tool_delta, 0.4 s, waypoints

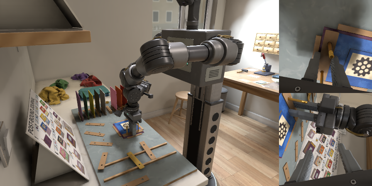R -60 412 922, -36 6 -93, 35 -92 -20, 51. L -42 521 791, -1 100 0, -46 0 89, 23. Base. Camera 1371, 0 36 93, 100 1 0

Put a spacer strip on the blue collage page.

R501500500500500500472 L500500500501499499513 B500500499
